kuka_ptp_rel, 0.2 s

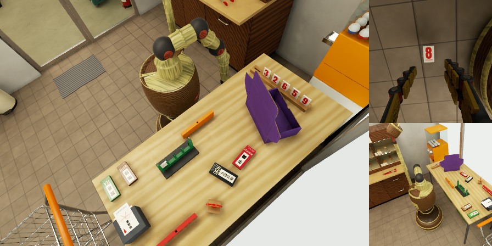R joints -56 85 54 35 24 7 -120, 256 358 199, -4 2 -100, -46 -89 0, 60. Torso joints 129. Base. Camera 669 -669 1870, -33 34 -88, 87 48 -14

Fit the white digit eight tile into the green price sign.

PTP_REL {A1 -0.07, A2 -0.12, A3 -0.12, A4 0.37, A5 0.48, A6 -0.12, A7 -0.41}
SET_torso({t1 -3.7})
